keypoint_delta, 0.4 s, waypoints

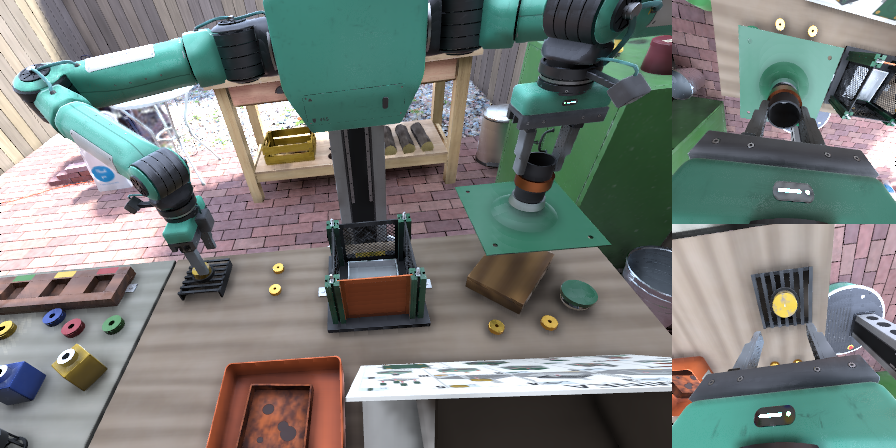R -337 481 486, 0 100 0, -7 0 100, 64. L 280 307 451, 0 100 0, -100 0 0, 44. Base. Camera 1392, -8 65 75, 99 12 0

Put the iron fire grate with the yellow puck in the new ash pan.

R467515504493499500504499501 L500498500510500500490500500 B500500500
